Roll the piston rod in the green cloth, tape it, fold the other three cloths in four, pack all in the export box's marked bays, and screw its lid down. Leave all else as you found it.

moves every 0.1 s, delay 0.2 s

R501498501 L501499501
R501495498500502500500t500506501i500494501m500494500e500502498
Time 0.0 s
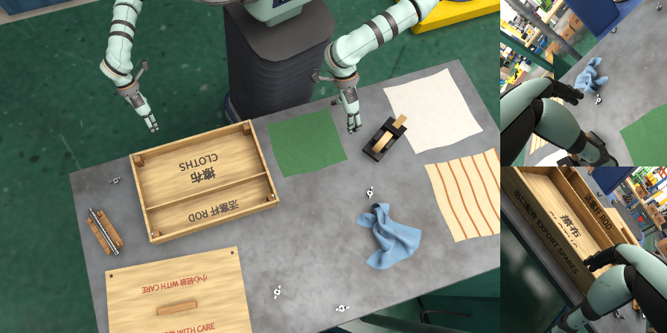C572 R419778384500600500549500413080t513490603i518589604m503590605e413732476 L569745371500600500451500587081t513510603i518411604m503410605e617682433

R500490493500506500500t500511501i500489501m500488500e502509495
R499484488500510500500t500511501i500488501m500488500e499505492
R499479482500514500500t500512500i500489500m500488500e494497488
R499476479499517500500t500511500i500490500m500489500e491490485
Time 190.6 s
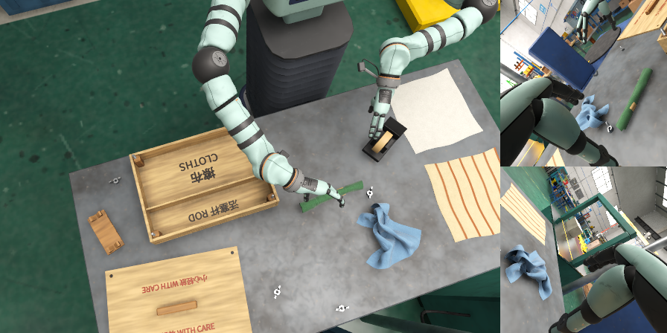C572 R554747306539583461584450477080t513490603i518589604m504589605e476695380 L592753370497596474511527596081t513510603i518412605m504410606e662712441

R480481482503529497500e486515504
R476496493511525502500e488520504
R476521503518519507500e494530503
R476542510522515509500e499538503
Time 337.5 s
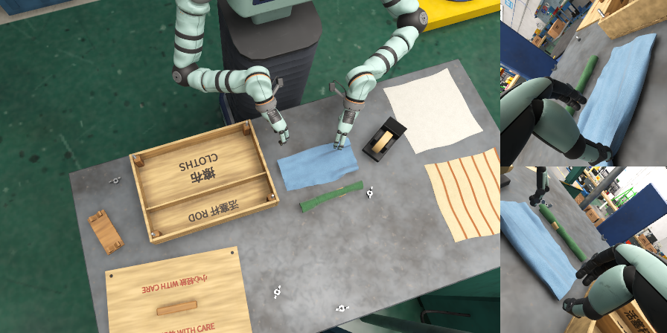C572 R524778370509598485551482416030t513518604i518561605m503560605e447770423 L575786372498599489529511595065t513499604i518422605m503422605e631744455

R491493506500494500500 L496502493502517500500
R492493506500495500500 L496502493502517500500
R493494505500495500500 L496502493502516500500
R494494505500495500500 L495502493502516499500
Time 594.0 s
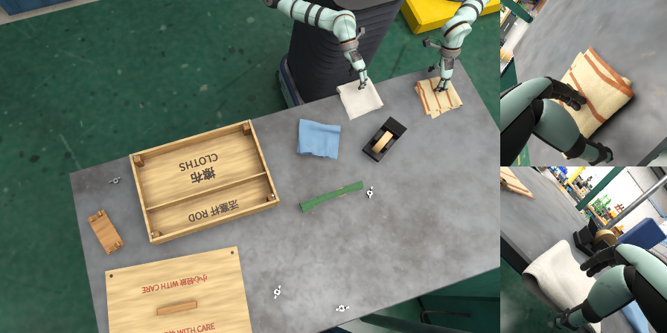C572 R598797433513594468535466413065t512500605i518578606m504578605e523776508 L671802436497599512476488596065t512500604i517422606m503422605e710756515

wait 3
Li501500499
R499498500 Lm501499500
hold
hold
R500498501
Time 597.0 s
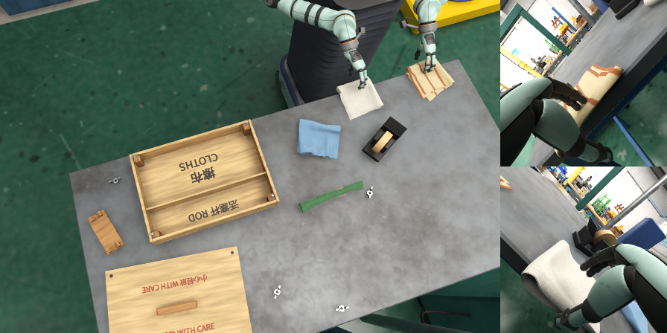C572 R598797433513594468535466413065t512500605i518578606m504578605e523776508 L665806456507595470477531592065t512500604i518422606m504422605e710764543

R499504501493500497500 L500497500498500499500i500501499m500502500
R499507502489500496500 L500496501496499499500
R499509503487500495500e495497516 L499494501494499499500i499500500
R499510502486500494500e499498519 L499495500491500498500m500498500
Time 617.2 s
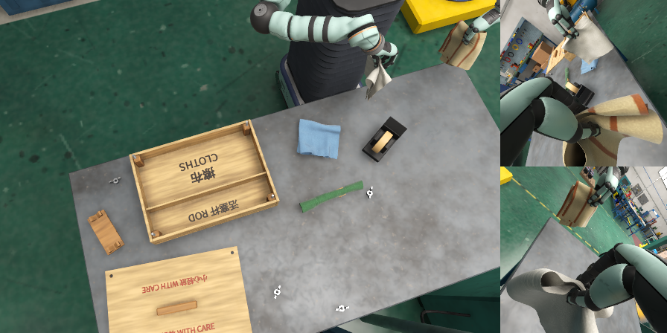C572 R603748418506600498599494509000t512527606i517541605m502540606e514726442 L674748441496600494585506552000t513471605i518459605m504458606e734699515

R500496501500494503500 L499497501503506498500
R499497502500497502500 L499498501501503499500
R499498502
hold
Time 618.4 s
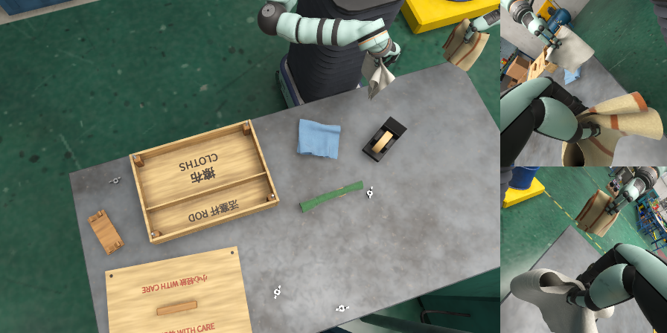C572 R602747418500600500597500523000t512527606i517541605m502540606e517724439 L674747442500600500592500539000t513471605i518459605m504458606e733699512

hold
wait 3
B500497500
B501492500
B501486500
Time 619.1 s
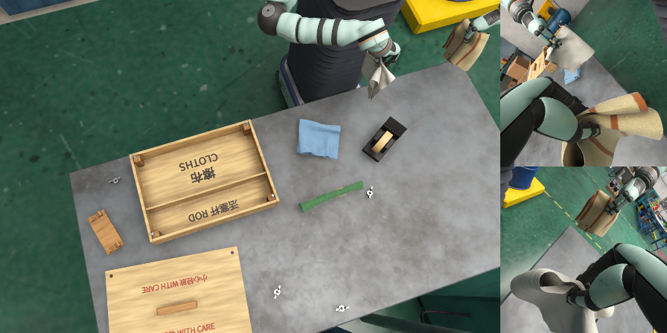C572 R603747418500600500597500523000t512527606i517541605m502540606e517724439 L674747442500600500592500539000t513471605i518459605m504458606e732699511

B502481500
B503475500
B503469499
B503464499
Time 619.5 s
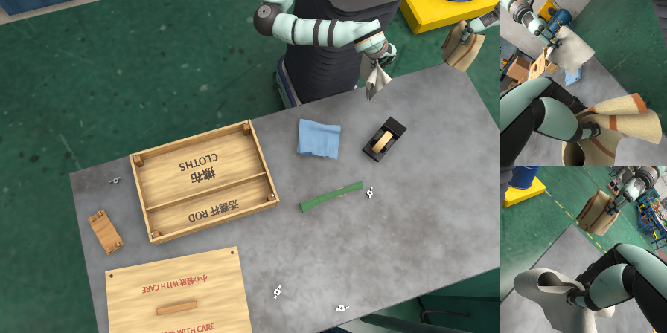C572 R595747415499600500597501523000t512527606i517541605m502540606e509724436 L666747438499600500592501539000t513471605i518459605m504458606e725699508

B504459500
B505454500
R498499500 B505450500
B505446499
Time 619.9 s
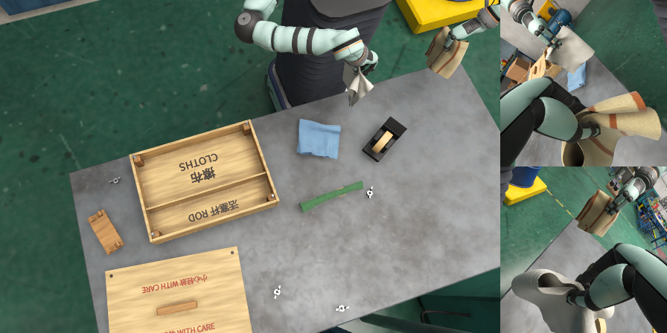C572 R581747409499600500597501523000t512527606i517541605m502540606e493724428 L652747432500600500592501539000t513471605i518459605m504458606e708699500

B505442499
B506439499
B506436500
B506433500
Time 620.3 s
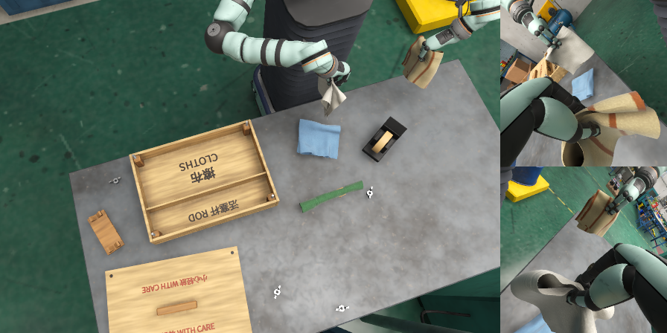C572 R555747397500600500597500523000t512527606i517541605m502540606e470724418 L626747420500600500592500539000t513471605i518459605m504458606e685699490

B507431499
B507430499
B507428499
B507427500
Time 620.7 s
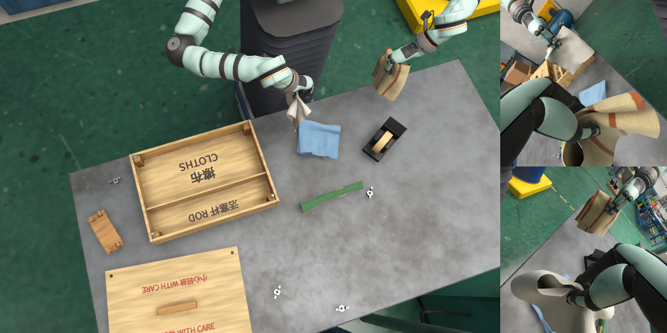C572 R531747386500600500597500522000t512527606i517541605m502540606e442724406 L602747409500600500592500539000t513471605i518459605m504458606e657699477

B507428500
B507428499
B507429499
B507430499
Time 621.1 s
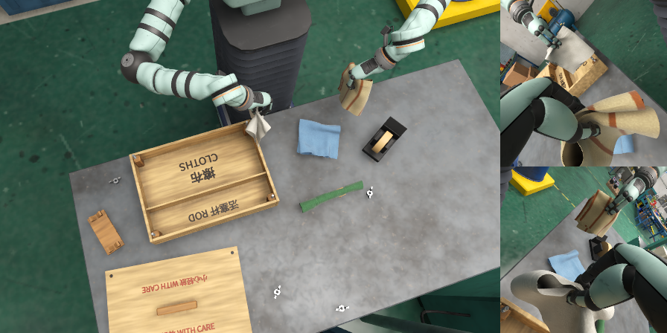C572 R501747373500600500597500522000t512527606i517541605m502540606e412724393 L572747396500600500592500539000t513471605i518459605m504458606e628699464

B507432499
B506434500
B506436500
B506439499
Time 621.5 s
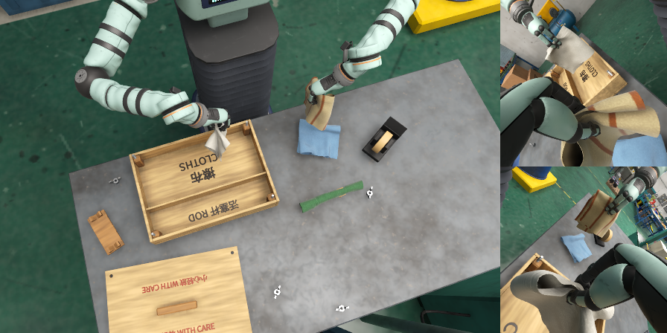C572 R472747360500600500598500522000t512527606i517541605m502540606e384724381 L544747383500600500592500538000t513471605i518459605m504458606e600699451

B506443499
B505447500
B505452500
B504456499
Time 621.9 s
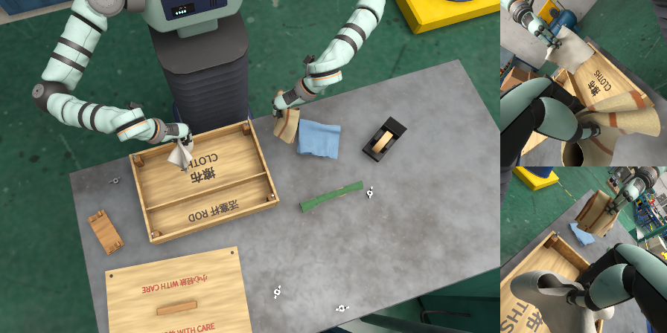C572 R447747350500600500598500522000t512527606i517541605m502540606e360724371 L519747373500600500592500538000t513471605i518459605m504458606e576699441

B504461499
B503466500
B503471500
B502477500
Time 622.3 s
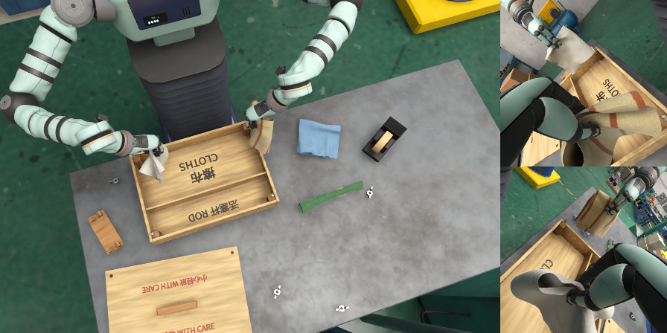C572 R430747342500600500598500522000t512527606i517541605m502540606e344724364 L502747365500600500592500538000t513471605i518459605m504458606e560699434

B502483500
B501488500
B500494500
hold
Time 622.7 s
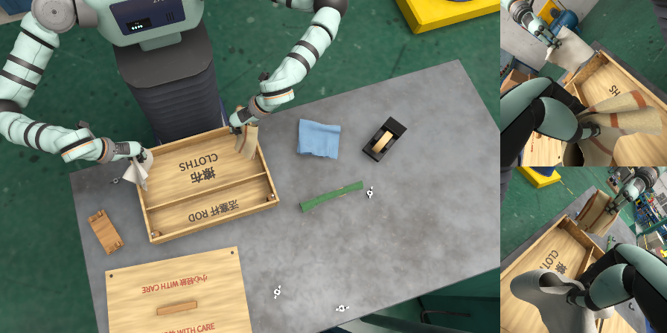C572 R421747338500600500598500522000t512527606i517541605m502540606e337724360 L493747361500600500592500538000t513471605i518459605m504458606e553699430

hold
hold
hold
hold
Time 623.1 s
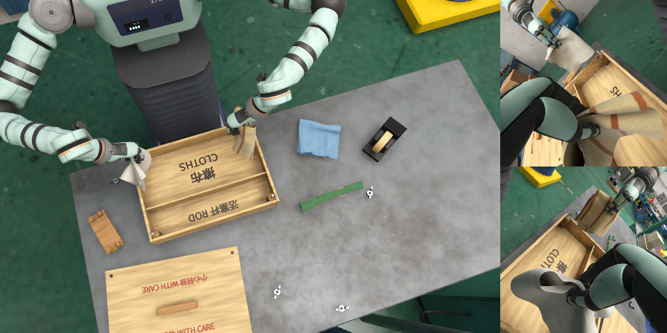C572 R421747338500600500598500522000t512527606i517541605m502540606e336724360 L493747361500600500592500538000t513471605i518459605m504458606e552699430

hold
hold
hold
hold
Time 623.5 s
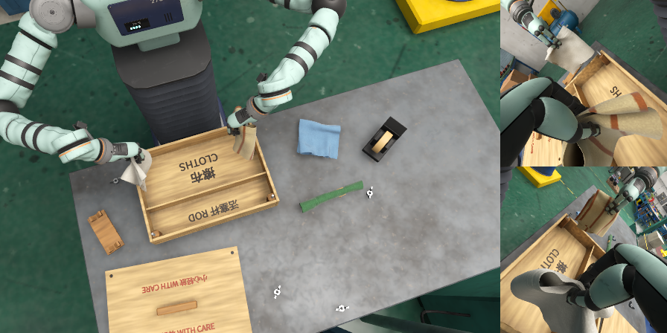C572 R421747338500600500598500522000t512527606i517541605m502540606e336724360 L493747361500600500592500538000t513471605i518459605m504458606e552699430

hold
hold
hold
hold
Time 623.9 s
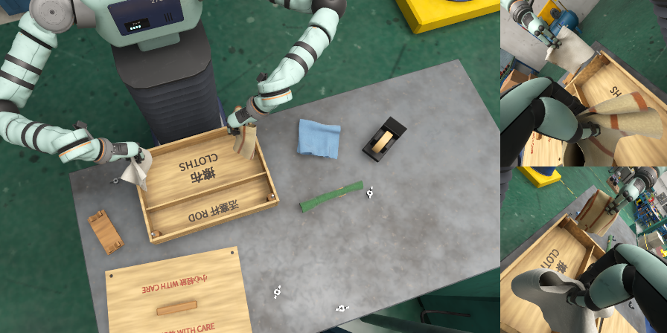C572 R421747338500600500598500522000t512527606i517541605m502540606e336724360 L493747361500600500592500538000t513471605i518459605m504458606e552699430

hold
hold
R503501501499499503500
R508503501498499507500
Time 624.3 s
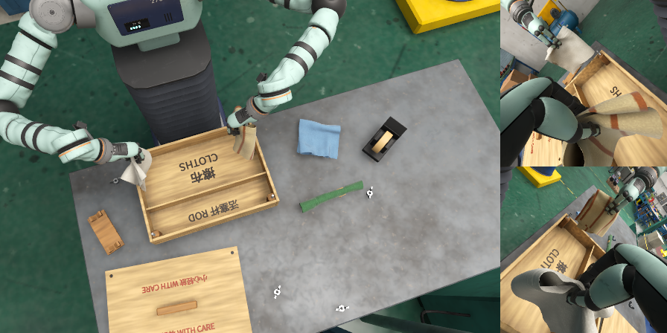C572 R421747338500600500598500522000t512527606i517541605m502540606e336724360 L493747361500600500592500538000t513471605i518459605m504458606e552699430

R513505500497498510500
R516508500497497513500
R517509500497497514500
R516510500496497514500
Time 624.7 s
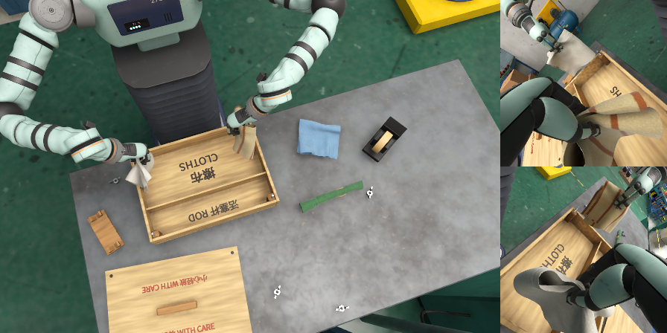C572 R426750338485599496596515525000t512527606i517540605m502540606e345721355 L493747361500600500592500538000t513471605i518459605m504458606e552699430

R513513501496498514500
R510516502495498514500
R507518502495498514500
R506520501496498513500
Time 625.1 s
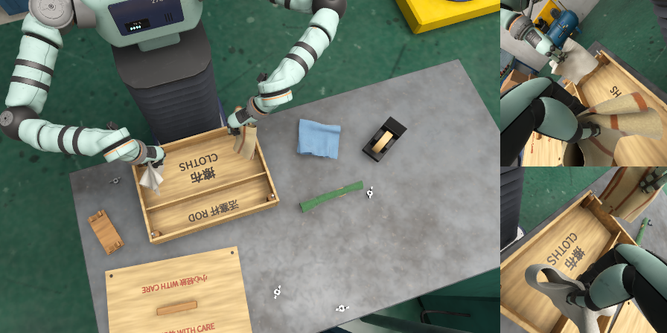C572 R431756337464593489589537527000t512527606i517540605m502539606e357717351 L493747361500600500592500538000t513471605i518459605m504458606e552699430

R505521501496499513500
R504520501495499513500
R503515502496499510500
R502508501498499506500
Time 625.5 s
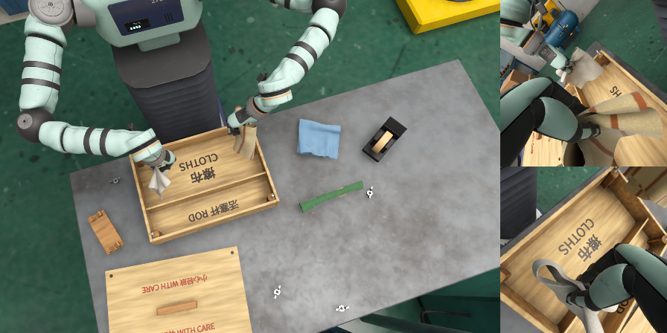C572 R433766337446582483578557525000t512527606i517540605m502539606e368717350 L493747361500600500592500538000t513471605i518459605m504458606e552699430

R500503501499499503500
hold
hold
hold
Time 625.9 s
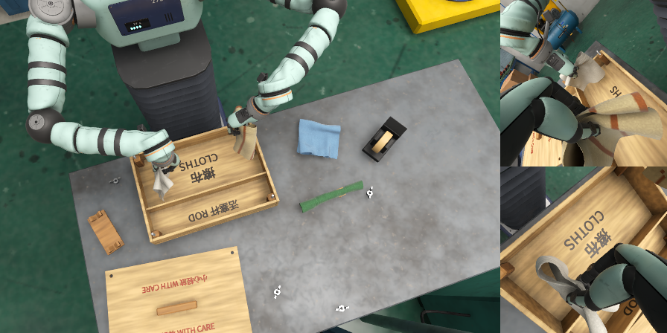C572 R434768337441579480575562525000t512527606i517540605m502539606e371717350 L493747361500600500592500538000t513471605i518459605m504458606e552699430

hold
hold
R496499500
R491499499
R486499498
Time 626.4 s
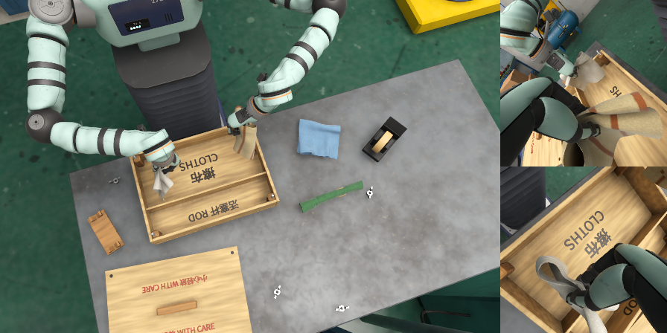C572 R433768337442579480575562525000t512527606i517540605m502539606e371718350 L493747361500600500592500538000t513471605i518459605m504458606e552699430

R483499497
R482499496
R482499496e486504502
R483500496
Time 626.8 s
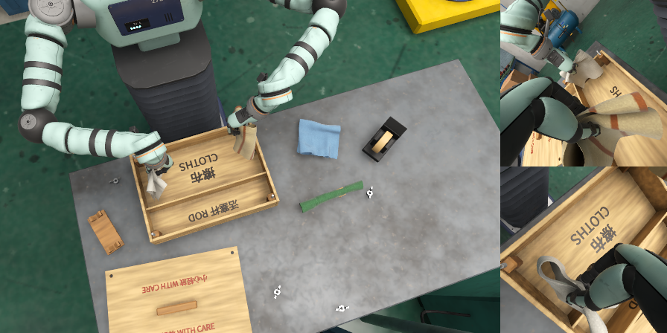C572 R427769335442579480575562525000t512527606i517540605m502539606e365717350 L493747361500600500592500538000t513471605i518459605m504458606e552699430

R484503496
R490507498
R498512501
R504514503
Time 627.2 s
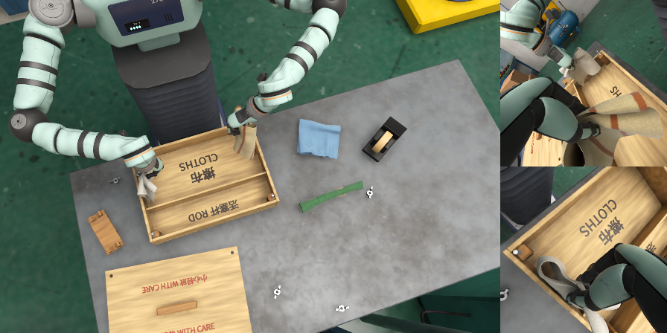C572 R421771333442579480575561525000t512527606i517540605m502539606e359720351 L493747361500600500592500538000t513471605i518459605m504458606e552699430

R508514504
R510512504
R511511505499500501500
R511511505
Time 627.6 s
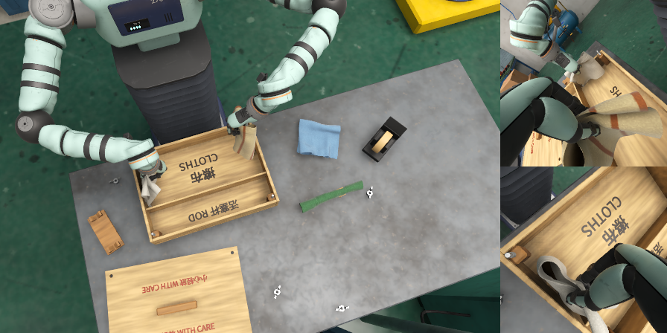C572 R424777334441579480575562525000t512527606i517540605m502539606e363724352 L493747361500600500592500538000t513471605i518459605m504458606e552699430

R511510505
R509507504500500500500
R505504502
hold
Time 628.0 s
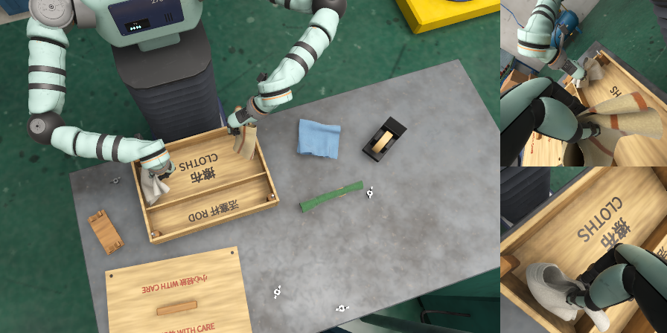C572 R429782336440578480574563524000t512527606i517540605m502539606e368727353 L493747361500600500592500538000t513471605i518459605m504458606e552699430

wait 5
R499498501
hold
hold
R501500502
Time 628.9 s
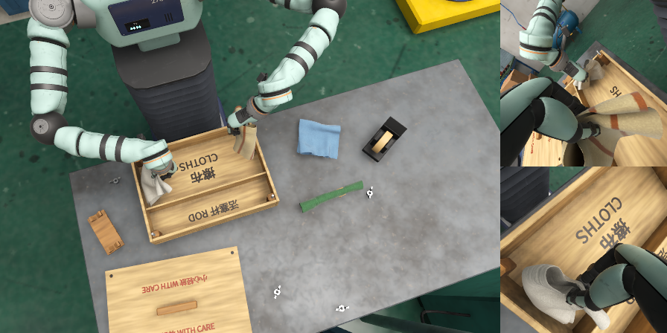C572 R429782336440578480574563525000t512527606i517540605m502539606e368727353 L493747361500600500592500538000t513471605i518459605m504458606e552699430

R504502503500500501500
R507505504
R510506505499500501500
R510506505499500501500
R510506505
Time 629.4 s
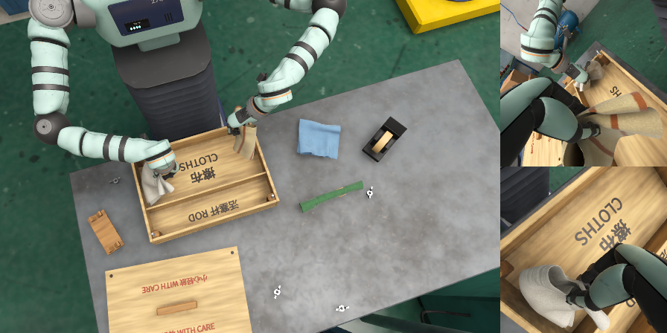C572 R432785337439577480573564524000t512527606i517540605m502539606e372728353 L493747361500600500592500538000t513471605i518459605m504458606e552699430

R510507505499500501500
R510507505
R510507505
R509508505500500501500
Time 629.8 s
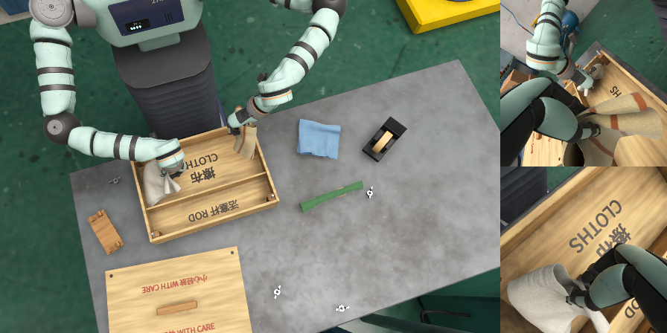C572 R437788339438576479572565524000t512527606i517540605m502539606e378730354 L493747361500600500592500538000t513471605i518459605m504458606e552699430

R508508505
R508508504499500501500
R508509504499500501500
R507509505499500501500
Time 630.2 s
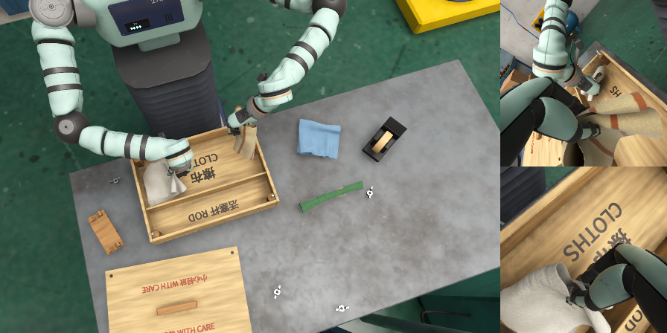C572 R441793341437574479571567523000t512527606i517540605m502539606e383732356 L493747361500600500592500538000t513471605i518459605m504458606e552699430

R505506504
R503503502
hold
R499499501
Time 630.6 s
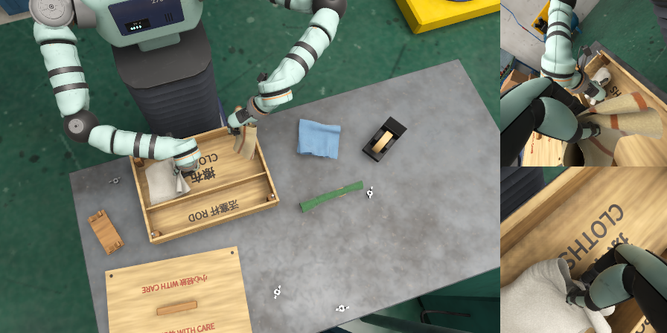C572 R444796342436573479570568523000t512527606i517540605m502539606e387734357 L493747361500600500592500538000t513471605i518459605m504458606e552699430

hold
R499499501500500501500
hold
R499498501
hold
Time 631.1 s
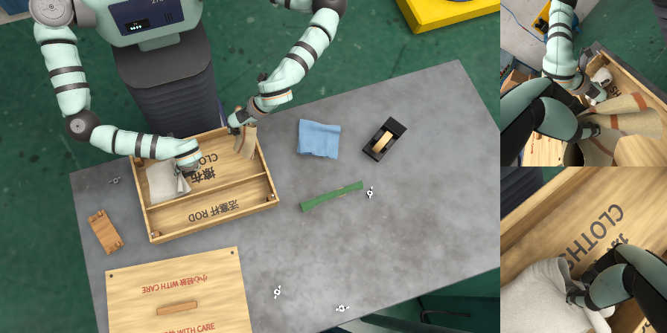C572 R444796342435573479569568523000t512527606i517540605m502539606e387734358 L493747361500600500592500538000t513471605i518459605m504458606e552699430

hold
hold
R499499501500498500500
R499500501499496501500
R498501501499494503500
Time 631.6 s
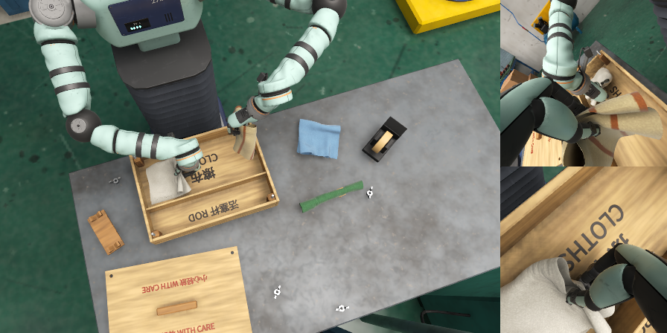C572 R444796342435573478569568524000t512527606i517540605m502539606e387734358 L493747361500600500592500538000t513471605i518459605m504458606e552699430

R498501501498493504500
R499501501498492504500
R499501501499492503500
R499500501499494502500
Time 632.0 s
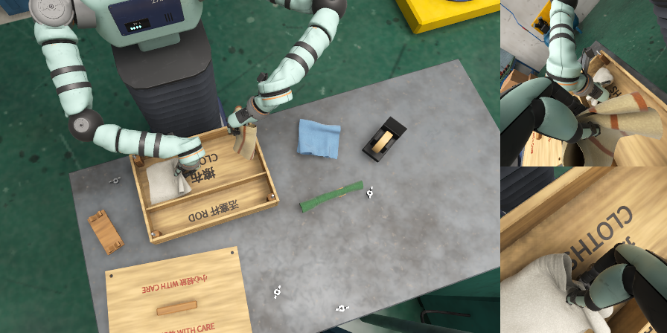C572 R444797342434569470563572529000t512527606i517540605m502539606e390734358 L493747361500600500592500538000t513471605i518459605m504458606e552699430

R499500501499497502500
hold
hold
hold
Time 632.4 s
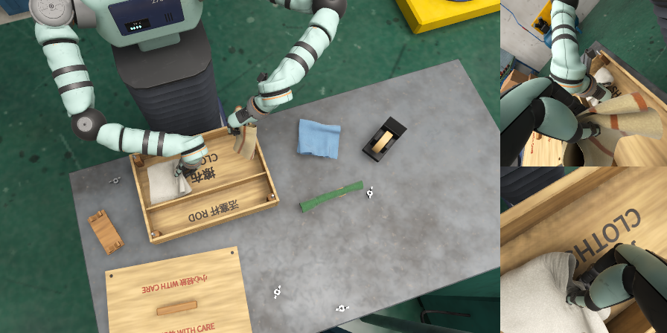C572 R444798342434567465559575532000t513527606i517540605m502539606e391734359 L493747361500600500592500538000t513471605i518459605m504458606e552699430

hold
R499497501500500499500t502521492i500491496m502496497
R499496501501501498500t501506497i501506501m501509500
R500495501501501497500t500488499i501526502m499525501
R500495501501501498500t500481499i500532501m500529499
R500496501501501498500t500478500i499525499m501524499
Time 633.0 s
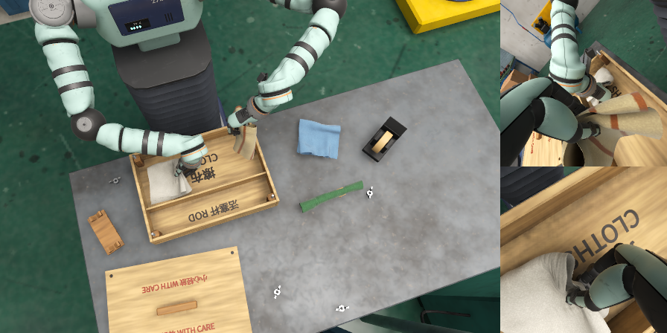C572 R445797342435568466560573532002t513528605i518542605m503543606e390734358 L493747361500600500592500538000t513471605i518459605m504458606e552699430

R500496501501501498500t500487500
R500495501501501498500t500495500i500504499
R500495501501501498500i500501500
R500496501501501498500
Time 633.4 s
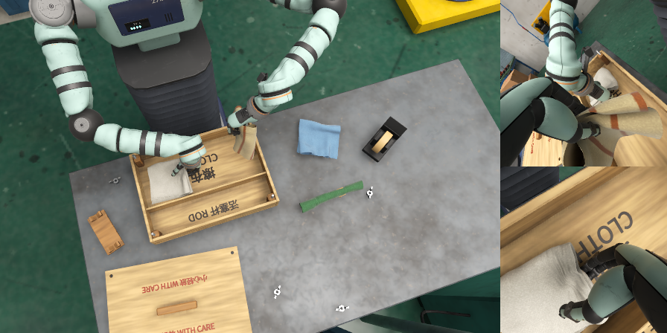C572 R445796343437571468563571532049t513508605i517570605m504570605e389734358 L493747361500600500592500538000t513471605i518459605m504458606e552699430

R500496501501501498500
R500495501501501497500m500499500
hold
R499497500500501499500
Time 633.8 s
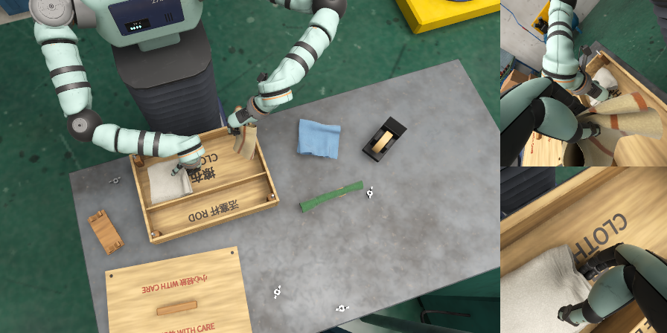C572 R446795343439573470566568532050t513508605i517571605m504571605e388733357 L493747361500600500592500538000t513471605i518459605m504458606e552699430

hold
R499498501
hold
hold
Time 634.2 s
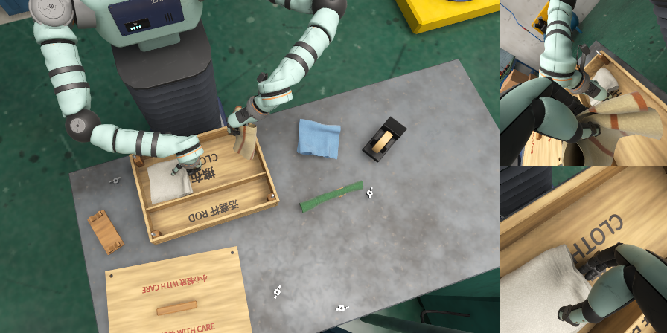C572 R446794343439574471567567532050t513508605i517571605m504570605e387733357 L493747361500600500592500538000t513471605i518459605m504458606e552699430

R502497502 L500500500501501497500
R505495503500500499500 L502502499502502493500
R504488502501502496500 L502506498504502489500
R501481501503503494500 L501510498505502487500
R497477500503503493500 L499511497505502486500
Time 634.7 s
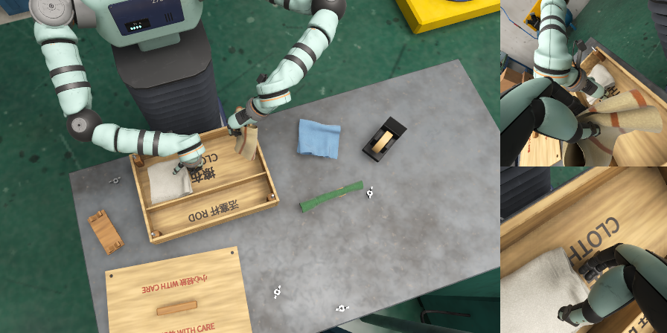C572 R448791343442577473570564531050t513508605i517571605m504570605e388732357 L495750360511599504593488535000t513471605i518459605m504458606e551698427

R496475500503504491500e483496496 L499512497505502485500
R494475500504504491500 L499512498504502485500
R491475499504504491500 L499511499504502486500
R487476498503505490500 L500511500504502489500
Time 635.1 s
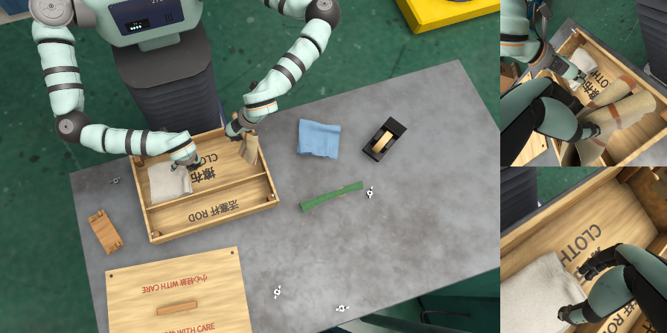C572 R447782343450584480578554531050t513508605i517571605m504570605e380730354 L496755359530595510589468531000t513471605i518459605m504458606e546696418

R483478497503505489500 L500510499503501491500
R480480497503505490500 L500509500502500492500
R479481497503505490500 L500507501501500493500
R479482496503505490500 L500507501501500494500
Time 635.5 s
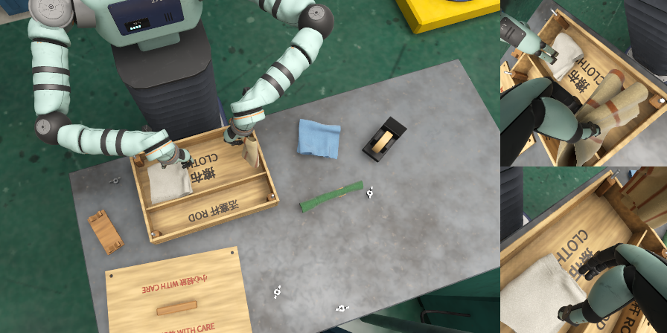C572 R440772342464593488589538526050t513508605i517571605m504570605e367728353 L497761359545588515583452528000t513471605i518459605m504458606e541696413

R479482496503505490500 L501507501502500495500
R479483497503505490500 L501507501502500495500
R479483497503505491500 L501508502502500494500
R479482496503505491500 L501508502501500494500
